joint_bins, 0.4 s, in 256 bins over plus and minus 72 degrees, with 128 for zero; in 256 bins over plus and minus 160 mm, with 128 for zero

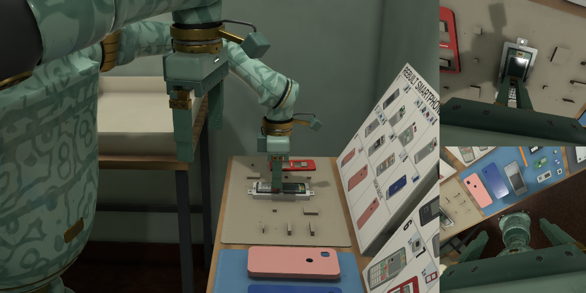R joints 129 23 -94 102 -100 111 -137, 432 -58 308, 0 0 -100, 0 -100 0, 110. L joints 85 70 -93 108 105 -88 79, 446 371 32, 0 -1 -100, 23 -97 1, 14. Torso joints 264. Base. Camera 674 -682 575, -30 87 -39, 95 32 -2

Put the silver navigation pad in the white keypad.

128 128 128 128 128 128 128 255 130 129 129 130 130 125 130 36 128 128 128 128
